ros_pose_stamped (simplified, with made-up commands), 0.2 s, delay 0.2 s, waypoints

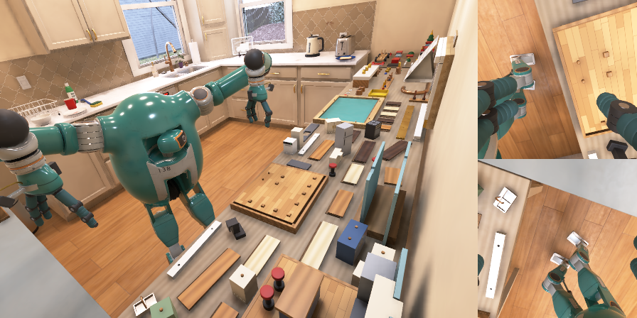R 402 -363 279, 0 0 -100, -79 -62 0, 126, tips 0 -75 146, 12 74 147, -12 74 147. L 306 338 254, 0 0 -100, 100 -5 0, 69, tips 0 44 146, 12 -43 147, -12 -43 147. Base. Camera 1019 -265 639, -72 48 -51, 61 78 -13
right_pose: {position: {x: 0.4025, y: -0.3629, z: 0.2785}, orientation: {x: -0.900, y: 0.436, z: 0.000, w: 0.002}}
right_gripper: {position: 0.1261}
right_thumb: {thumb_x: 0.0000, thumb_y: -0.0749, thumb_z: 0.1456}
right_index: {index_x: 0.0115, index_y: 0.0737, index_z: 0.1467}
right_middle: {middle_x: -0.0115, middle_y: 0.0737, middle_z: 0.1467}
left_pose: {position: {x: 0.3062, y: 0.3377, z: 0.2541}, orientation: {x: -0.725, y: -0.689, z: 0.002, w: 0.001}}
left_gripper: {position: 0.0694}
left_thumb: {thumb_x: 0.0000, thumb_y: 0.0437, thumb_z: 0.1458}
left_index: {index_x: 0.0115, index_y: -0.0427, index_z: 0.1466}
left_middle: {middle_x: -0.0115, middle_y: -0.0427, middle_z: 0.1466}
base: {forward: 0.0000, left: 0.0000, turn_left: 0.000}

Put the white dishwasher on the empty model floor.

right_pose: {position: {x: 0.4013, y: -0.3627, z: 0.2789}, orientation: {x: -0.901, y: 0.434, z: 0.002, w: 0.010}}
right_index: {index_x: 0.0115, index_y: 0.0736, index_z: 0.1468}
right_middle: {middle_x: -0.0115, middle_y: 0.0736, middle_z: 0.1468}
left_pose: {position: {x: 0.3054, y: 0.3382, z: 0.2549}, orientation: {x: -0.725, y: -0.689, z: 0.002, w: 0.001}}
left_gripper: {position: 0.0701}
left_thumb: {thumb_x: 0.0000, thumb_y: 0.0446, thumb_z: 0.1458}
left_index: {index_x: 0.0115, index_y: -0.0431, index_z: 0.1467}
left_middle: {middle_x: -0.0115, middle_y: -0.0431, middle_z: 0.1467}
base: {forward: 0.0333, left: 0.0680, turn_left: 0.113}
